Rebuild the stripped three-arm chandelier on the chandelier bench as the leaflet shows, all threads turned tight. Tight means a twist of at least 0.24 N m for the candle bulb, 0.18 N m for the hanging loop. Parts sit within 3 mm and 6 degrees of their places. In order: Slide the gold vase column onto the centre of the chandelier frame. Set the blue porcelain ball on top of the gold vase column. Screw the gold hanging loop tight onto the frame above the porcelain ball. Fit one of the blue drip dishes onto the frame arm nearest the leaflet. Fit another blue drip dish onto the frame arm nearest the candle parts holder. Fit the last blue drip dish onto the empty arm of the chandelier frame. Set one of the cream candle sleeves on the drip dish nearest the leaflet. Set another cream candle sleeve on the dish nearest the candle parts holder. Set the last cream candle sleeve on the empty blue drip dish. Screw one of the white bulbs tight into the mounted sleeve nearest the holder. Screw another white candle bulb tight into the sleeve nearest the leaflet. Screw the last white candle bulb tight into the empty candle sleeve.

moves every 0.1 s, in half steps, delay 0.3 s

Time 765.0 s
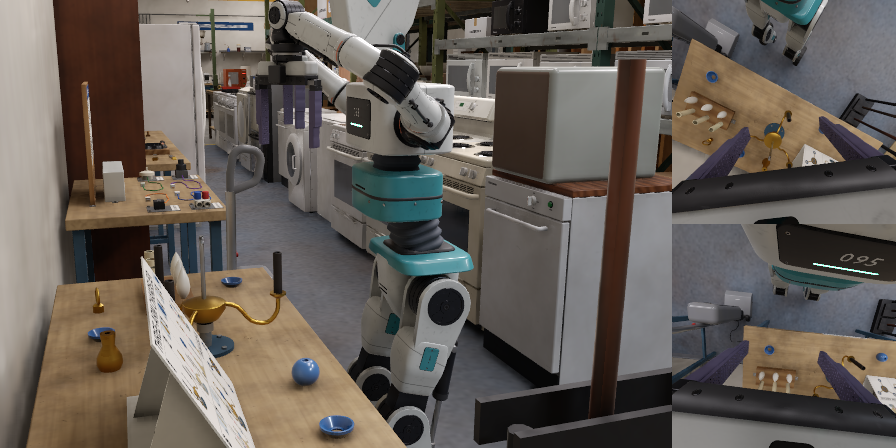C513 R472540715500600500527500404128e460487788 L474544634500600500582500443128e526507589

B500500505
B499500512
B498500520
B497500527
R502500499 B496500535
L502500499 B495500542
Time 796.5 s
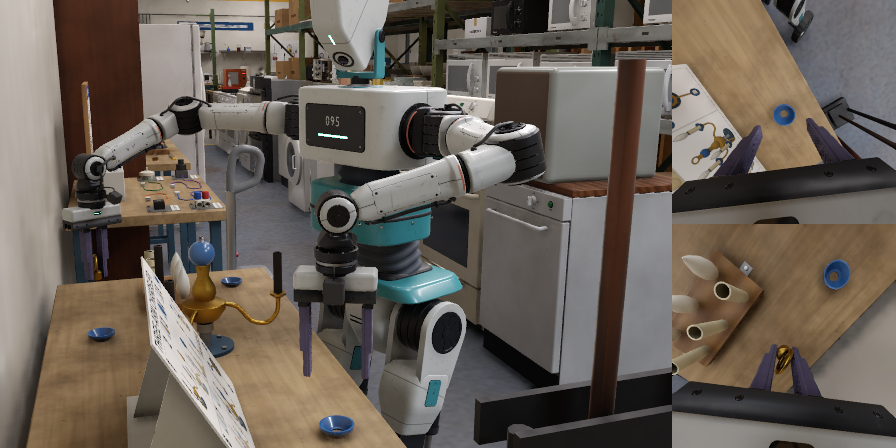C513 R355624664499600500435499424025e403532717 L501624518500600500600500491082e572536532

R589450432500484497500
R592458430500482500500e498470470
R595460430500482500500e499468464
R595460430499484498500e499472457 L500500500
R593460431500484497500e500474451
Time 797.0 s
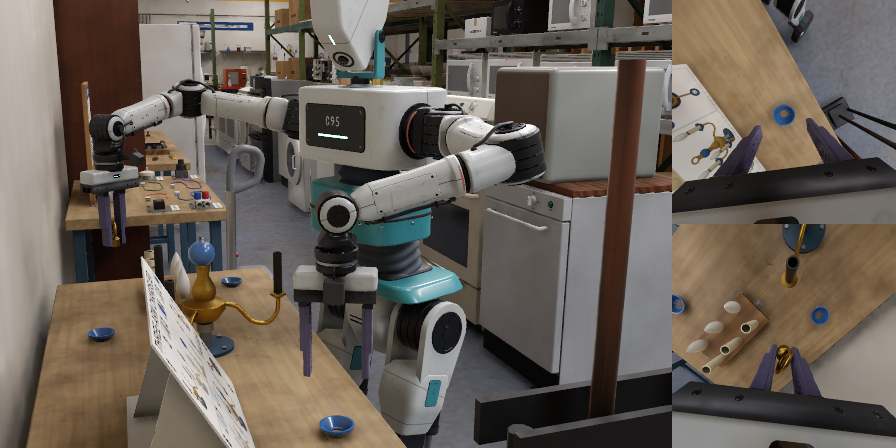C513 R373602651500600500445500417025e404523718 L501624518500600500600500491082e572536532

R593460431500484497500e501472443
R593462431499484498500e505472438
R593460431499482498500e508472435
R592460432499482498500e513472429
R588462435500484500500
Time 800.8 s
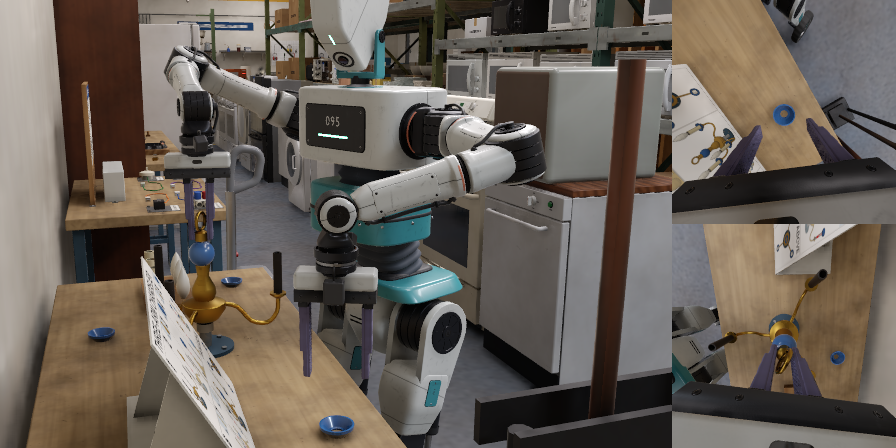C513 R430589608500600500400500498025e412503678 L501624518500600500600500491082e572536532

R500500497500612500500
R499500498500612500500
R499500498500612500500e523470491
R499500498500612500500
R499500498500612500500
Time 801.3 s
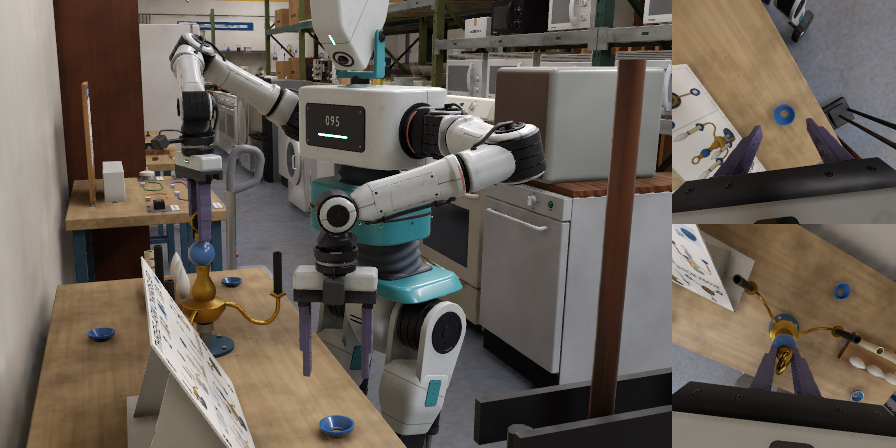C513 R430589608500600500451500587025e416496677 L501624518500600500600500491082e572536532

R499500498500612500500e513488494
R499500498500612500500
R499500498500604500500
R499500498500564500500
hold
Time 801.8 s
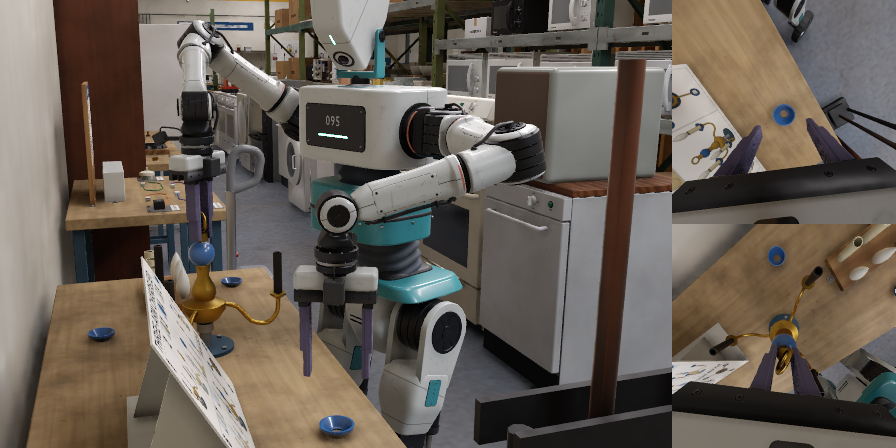C513 R430589608500600500554500584025e421489675 L501624518500600500600500491082e572536532

hold
hold
R499502498500500500531
hold
hold
hold
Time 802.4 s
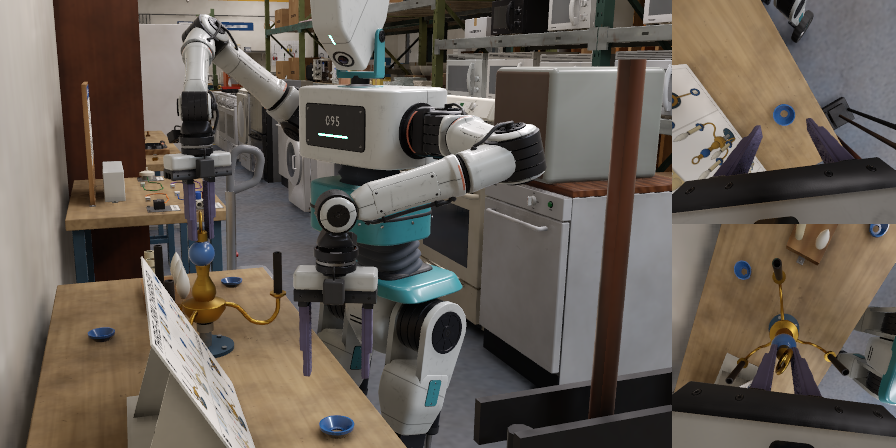C513 R430589608500600500582500557025e424486674 L501624518500600500600500491082e572536532

hold
R500500500
hold
hold
R500500500500476500500
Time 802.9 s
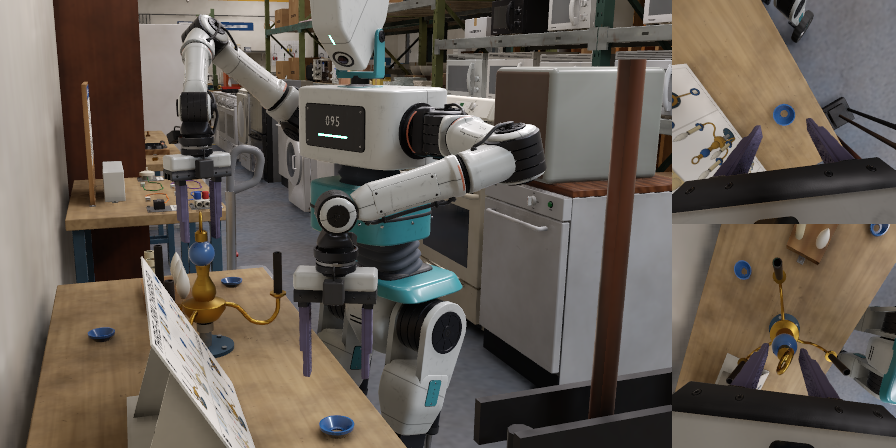C513 R430589607500600500582500557056e424486674 L501624518500600500600500491082e572536532

R500500500500432500500
R500500500500404500500
R500500500500396500500
R500500500500396500500
R500500500500396500500
R500500500498394501500
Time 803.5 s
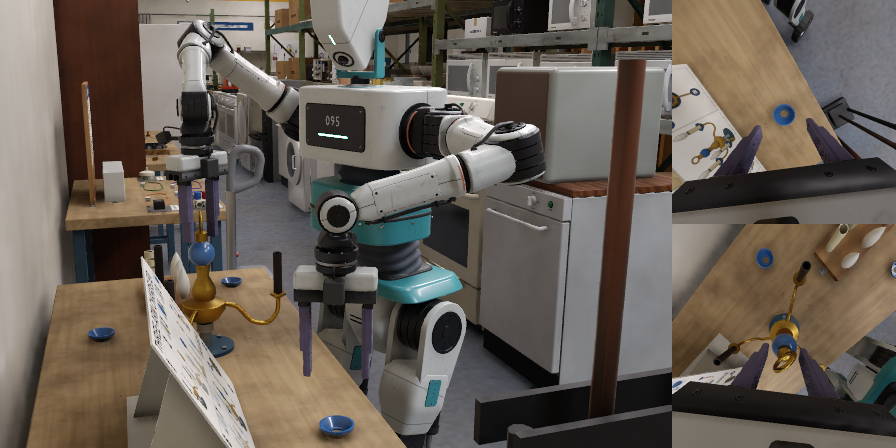C513 R430589607500600500550500587056e421490675 L501624518500600500600500491082e572536532

R500500500498394501500
R500500500500396500500e488520504
R500502500500396500500
R500500500500396500500
R500500500500396500500
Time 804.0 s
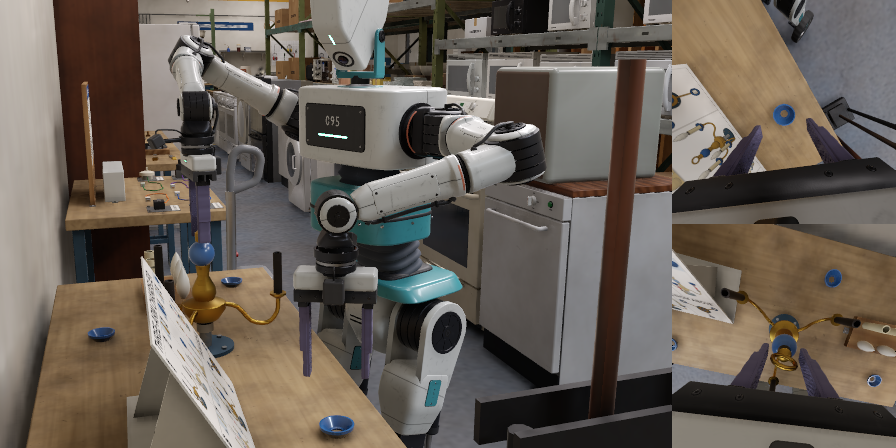C513 R430589607500600500453500588056e414498677 L501624518500600500600500491082e572536532

R500500500500394500500e490518503
R500500500500394500500
R500500500500396500500
R500502500500396500500
R500500500500420500460
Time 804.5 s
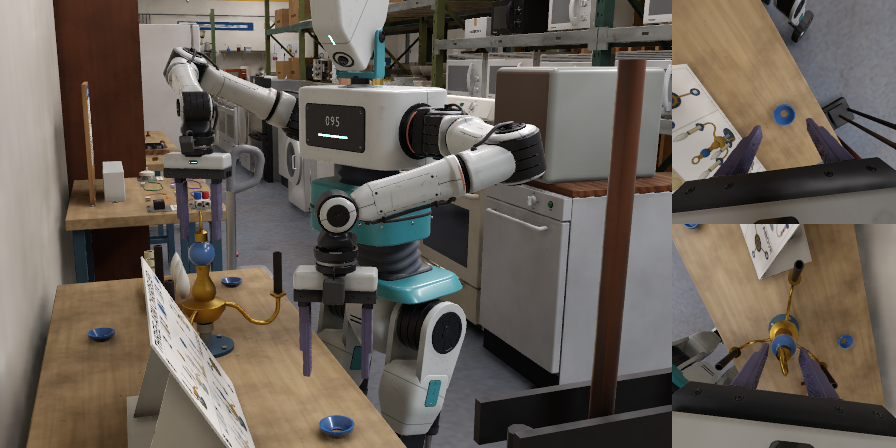C513 R430589607500600500400500507056e411504678 L501624518500600500600500491082e572536532

R500500500500462500500
R500500500
hold
hold
hold
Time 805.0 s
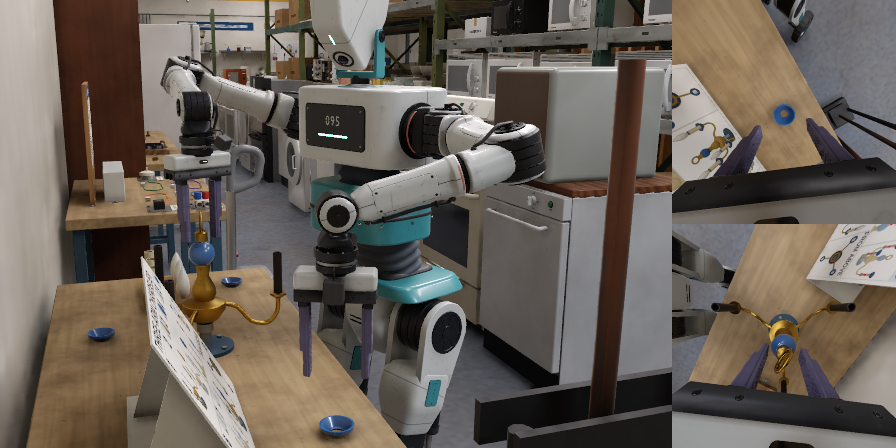C513 R430589607500600500424500435056e409509678 L501624518500600500600500491082e572536532

R499500498500524500500e506488498
R499500498500566500500
R499500498500596500500
R500500500500606500500
R500500500500606500500
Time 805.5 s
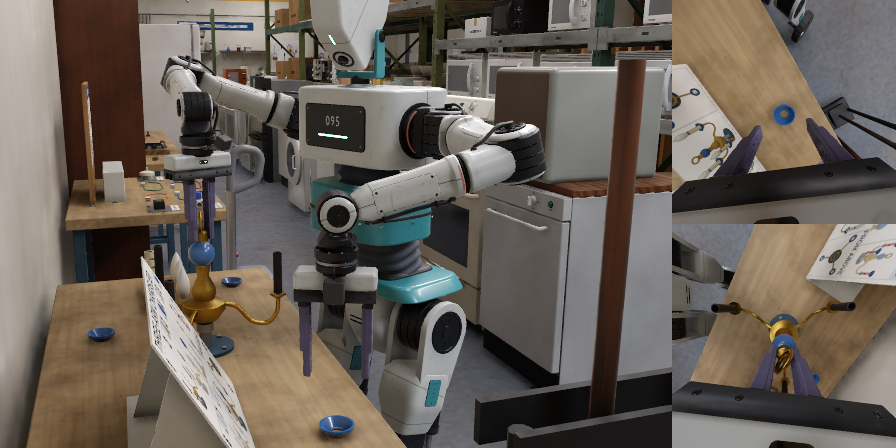C513 R430589608500600500419500441026e409508678 L501624518500600500600500491082e572536532

R500500500500604500500e512474496
R499500498500604500500
R499500498500606500500
R499500498500606500500
R500500500500604500500e518474494
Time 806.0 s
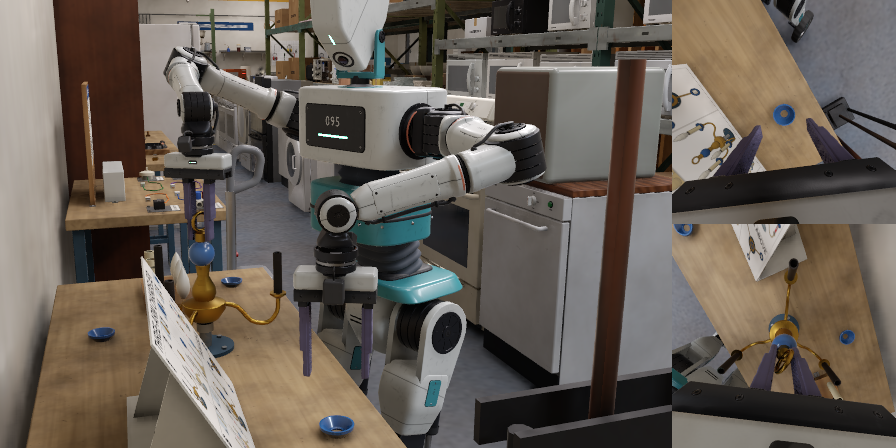C513 R430589608500600500406500533026e412502678 L501624518500600500600500491082e572536532

R500500500500604500500
R500500500500606500500
R500500500500606500500
R499500498500604500500
R499500498500604500500e527468490
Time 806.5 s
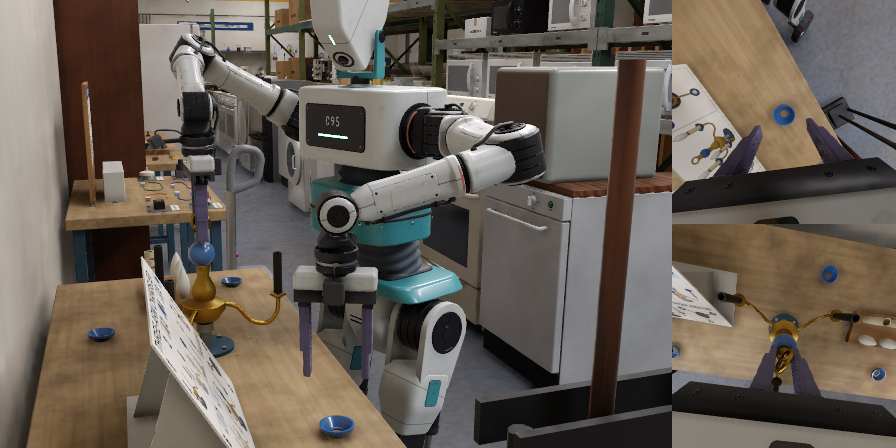C513 R430589608500600500478500598026e416496677 L501624518500600500600500491082e572536532

R500500500500606500500
R499500498500582500500
R499500498500538500500
hold
hold
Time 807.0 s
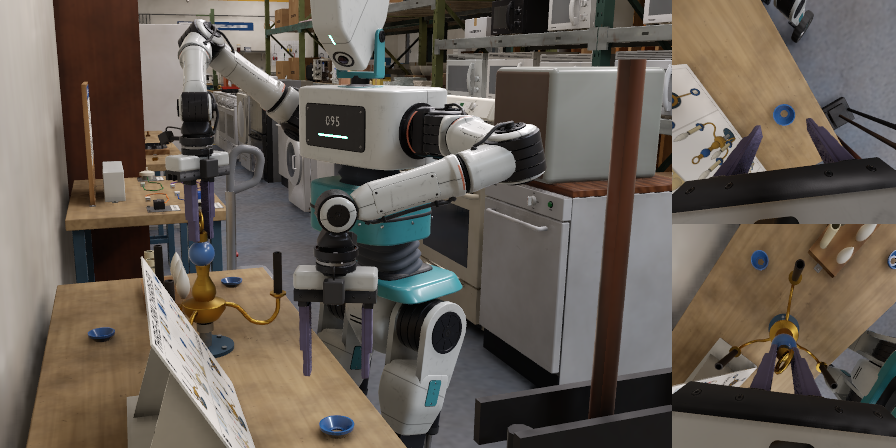C513 R430589608500600500571500570026e422488674 L501624518500600500600500491082e572536532

R499500498500500500531
hold
hold
hold
hold
hold
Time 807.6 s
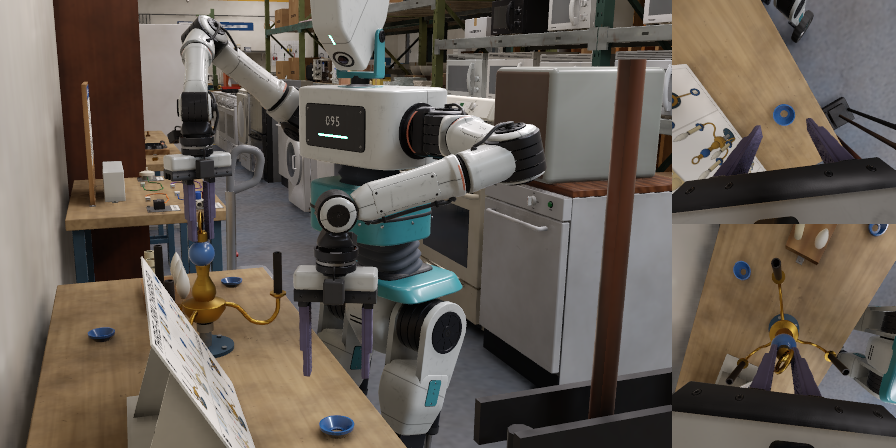C513 R430589607500600500583500557031e424487674 L501624518500600500600500491082e572536532

R501500502500490500500
R501502502500452500500
R500502500500414500500
R500500500500396500500
R500500500500394500500
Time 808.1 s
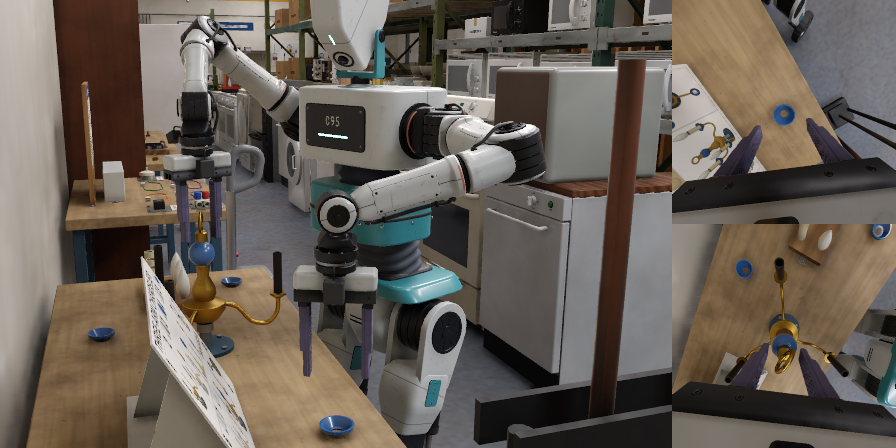C513 R430589607500600500577500563057e423487674 L501624518500600500600500491082e572536532

R500500500500392500500
R500500500500392500500
R500500500498394501500
R500500500498394501500e486520505
R500500500500392500500
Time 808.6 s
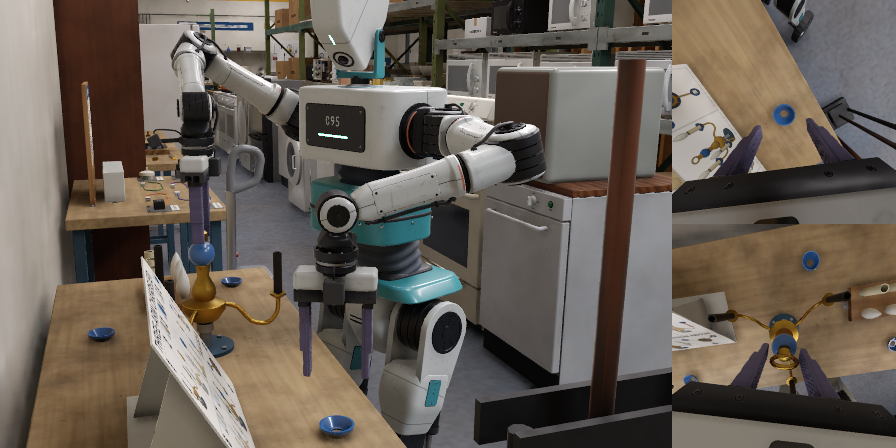C513 R430589607500600500489500599057e417495676 L501624518500600500600500491082e572536532

R500500500500392500500
R499500498500392500500
R500500500500392500500e491518501
R500500500500394500500
R500500500500394500500
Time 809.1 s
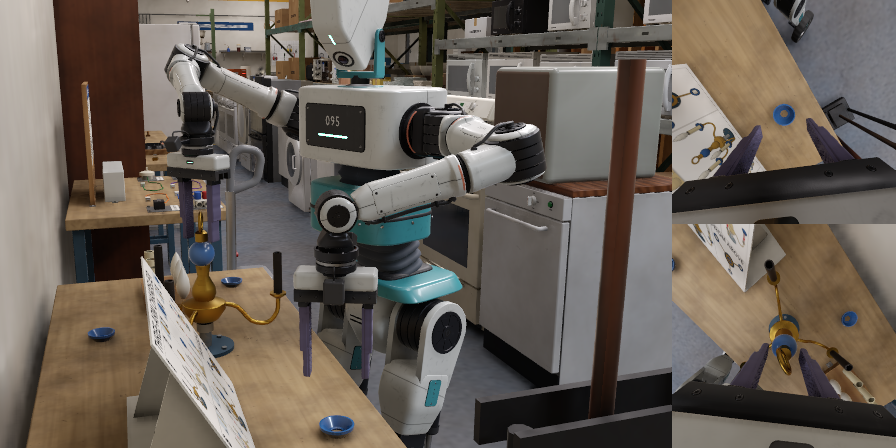C513 R430589607500600500409500541057e412502678 L501624518500600500600500491082e572536532

R500500500500392500500
R500500500500392500500e493518500
R500502500500394500500
R500500500500394500500
R500500500500392500500e496514501
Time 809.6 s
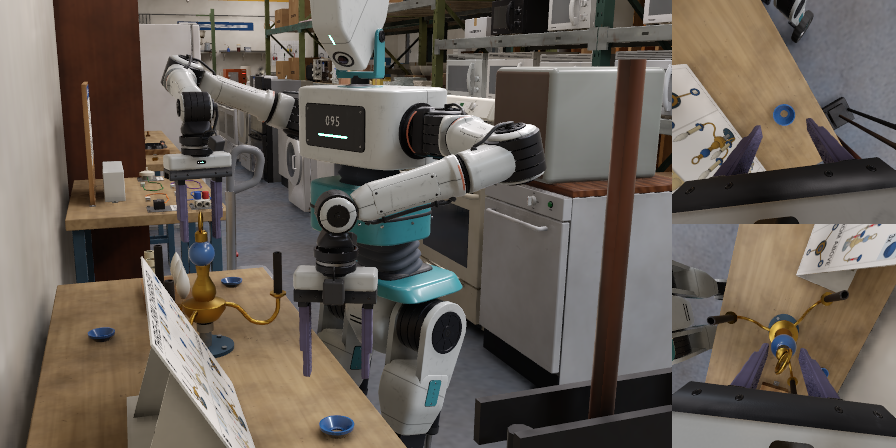C513 R430589607500600500418500443057e409508678 L501624518500600500600500491082e572536532

R500500500500392500500
R500500500501392502500
R500500500501392502500
R500500500500394500500e497510500
R500500500500394500500
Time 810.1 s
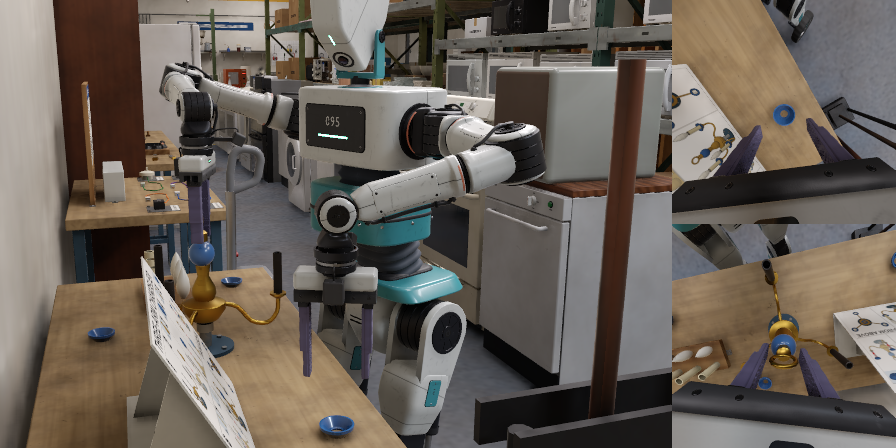C513 R430590608500600500507500400057e408512679 L501624518500600500600500491082e572536532

R500500500500392500500
R500502500500392500500
R500500500500394500500e499506498
R500500500501400502460
R500500500501438502500
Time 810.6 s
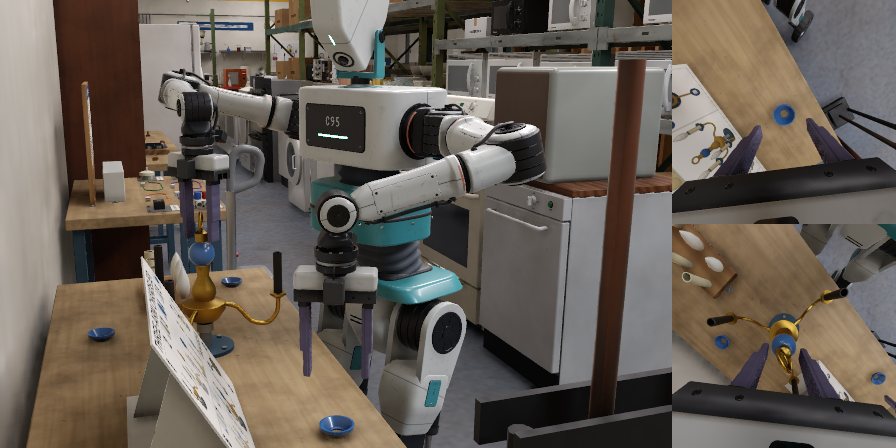C513 R430589607500600500589500455057e406517679 L501624518500600500600500491082e572536532

R500500500500480500500
hold
R500500500500500500500
hold
R498500501500508500500
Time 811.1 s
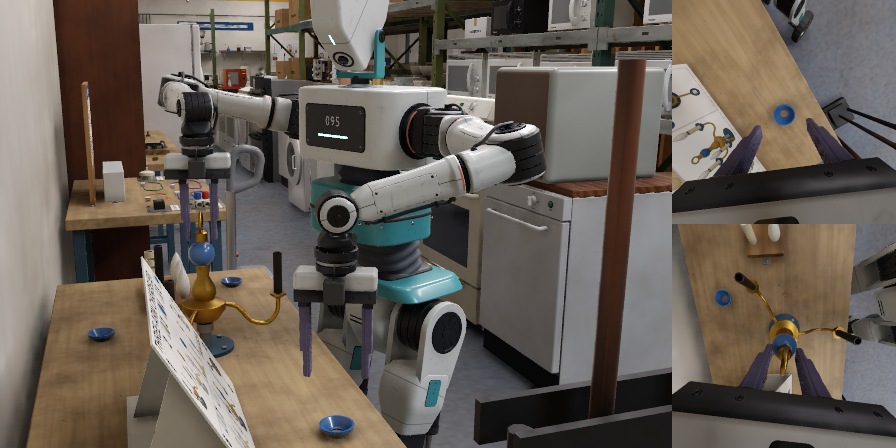C513 R430589607500600500599500512032e406518678 L501624518500600500600500491082e572536532

R498500501500546500500
R498500501500586500500
R500500500500604500500
R500500500500608500500e504484499
R500500500500608500500
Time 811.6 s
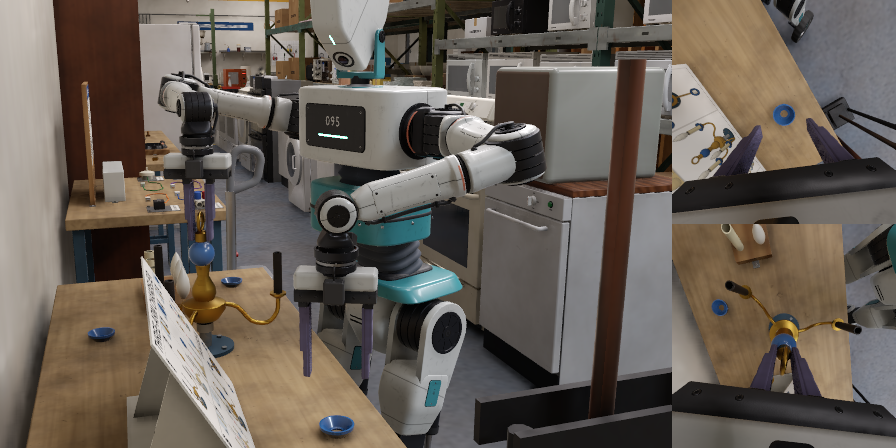C513 R430589607500600500599500488026e406518679 L501624518500600500600500491082e572536532

R500500500500608500500
R500500500500608500500e504484499
R500500500500608500500
R500500500500608500500
R502502499500606500500e506482498
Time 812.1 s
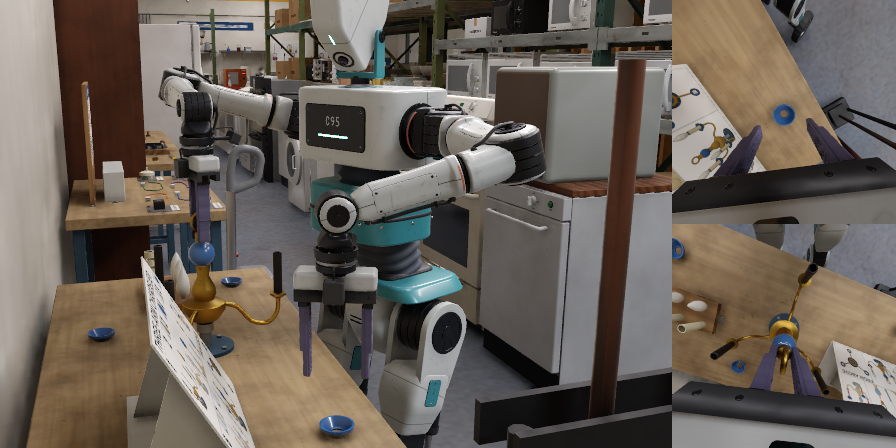C513 R430590608500600500540500408025e407515679 L501624518500600500600500491082e572536532

R502502499500606500500
R502502499500608500500
R502502499500608500500
R500502497500608500500e509480499
R500502497500608500500
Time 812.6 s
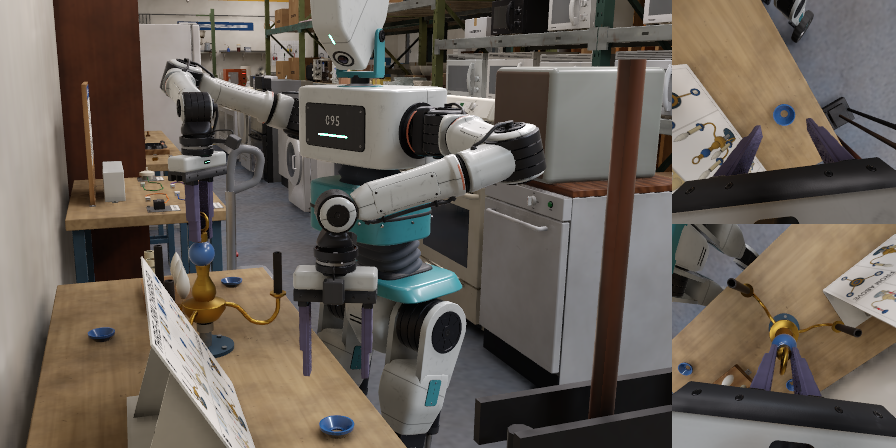C513 R430590608500600500442500419025e408510678 L501624518500600500600500491082e571536532

R500502497500608500500
R500502497500608500500e510478497
R500502497500608500500
R499502498500606500500
R499502498500606500500
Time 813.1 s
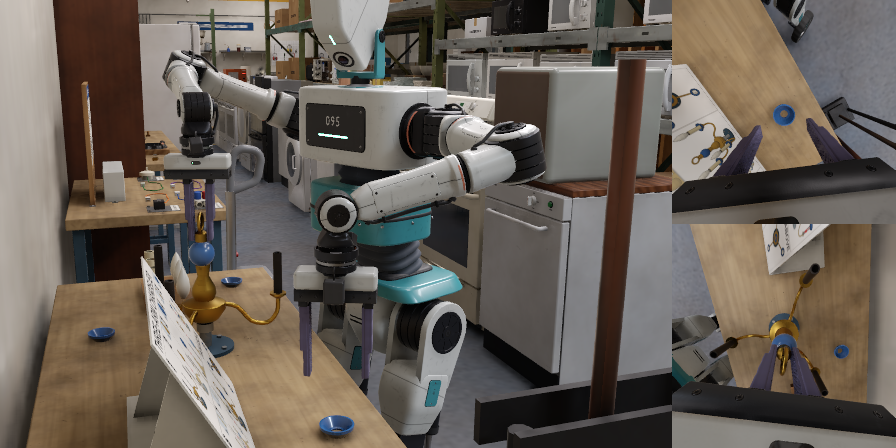C513 R430590608500600500400500509026e410505678 L501624518500600500600500491082e572536532

R499502498500608500500e517472496
R499502498500608500500
R499502498500608500500
R499502498500608500500
R497502500501608502500
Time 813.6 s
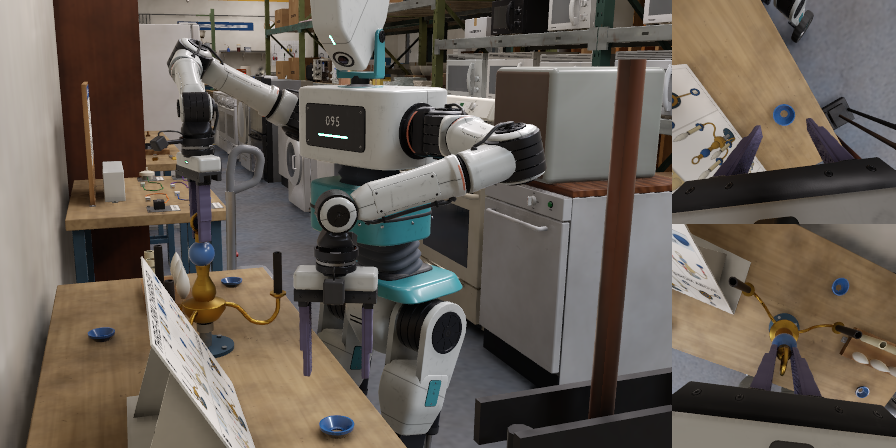C513 R430590608500600500456500590026e414499677 L501624518500600500600500491082e572536532

R497502500501608502500
R497502500501606502500
R497502500500600500500e529470489
R497502500500562500500
R498502501501520502500
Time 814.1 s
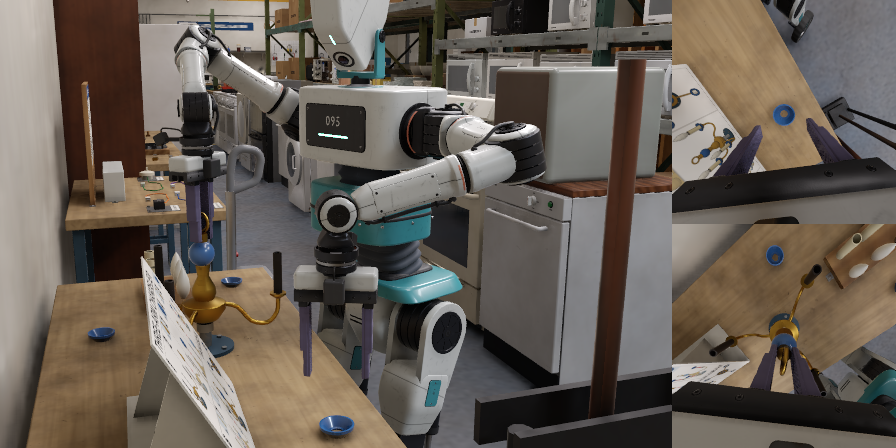C513 R430590607500600500555500583026e419492675 L501624518500600500600500491082e572536532

hold
hold
R498502501500500500531
hold
hold
hold
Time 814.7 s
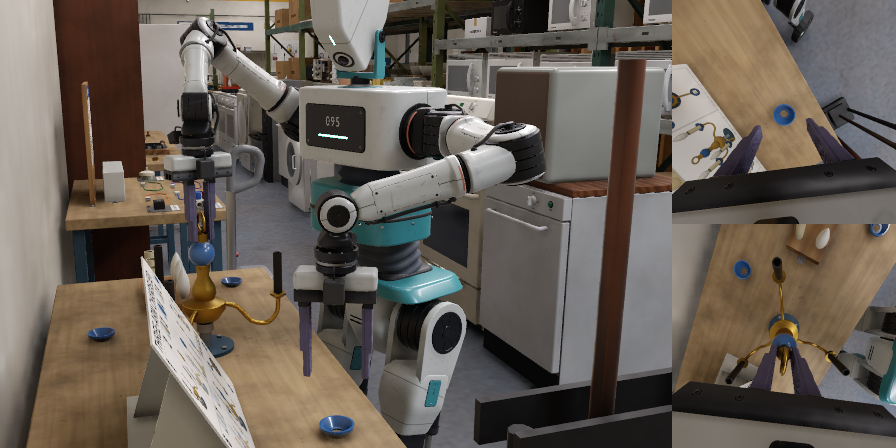C513 R430590607500600500582500557026e423488674 L501624518500600500600500491082e572536532

hold
hold
R502500499500492500500
R500500500500454500500
R500500500500416500500
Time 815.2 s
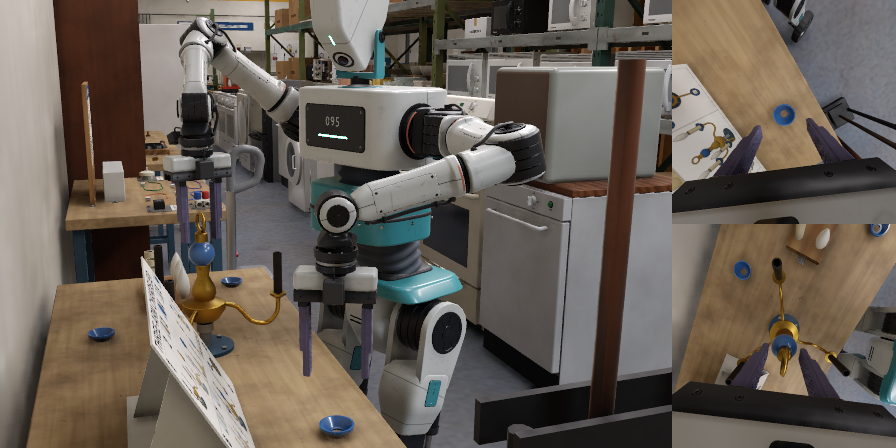C513 R430590608500600500582500557057e423488674 L501624518500600500600500491082e572536532

R500500500500400500500
R499500498500396500500
R499500498500394500500
R500500500500396500500
R500500500498396501500
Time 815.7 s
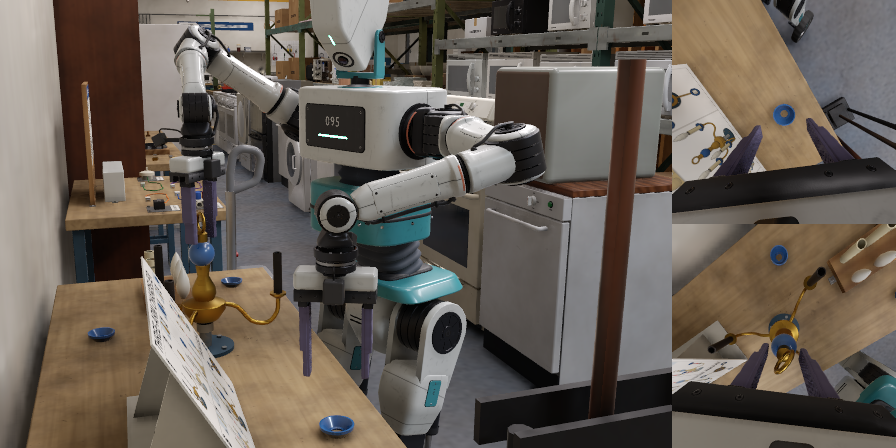C513 R430590607500600500532500595057e419492675 L501624518500600500600500491082e572536532

R500500500498394501500e486518505
R500500500500396500500
R500500500500396500500
R500500500500396500500
R500500500500396500500
